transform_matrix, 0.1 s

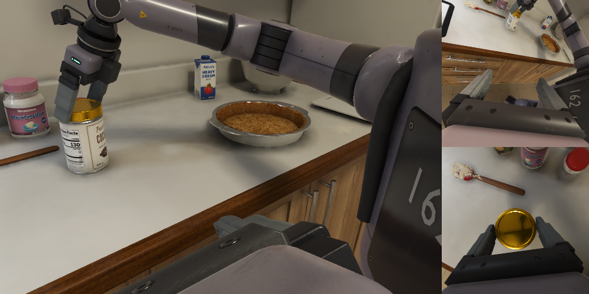R 574 -451 1042, 41 -8 -91, -19 -98 0, 83. L 309 44 1141, 23 -81 -54, -85 -44 30, 94. Camera 267 135 1261, 6 -90 -44, -100 -8 4
right matrix: 0.889 -0.195 0.414 0.574 -0.177 -0.981 -0.082 -0.451 0.422 0.000 -0.907 1.042; gripper: 0.083
left matrix: 0.476 -0.848 0.231 0.309 -0.390 -0.439 -0.809 0.044 0.788 0.295 -0.541 1.141; gripper: 0.094

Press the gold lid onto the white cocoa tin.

right matrix: 0.889 -0.194 0.414 0.574 -0.176 -0.981 -0.080 -0.451 0.422 -0.002 -0.907 1.052; gripper: 0.071
left matrix: 0.476 -0.848 0.231 0.309 -0.390 -0.439 -0.809 0.044 0.788 0.296 -0.540 1.141
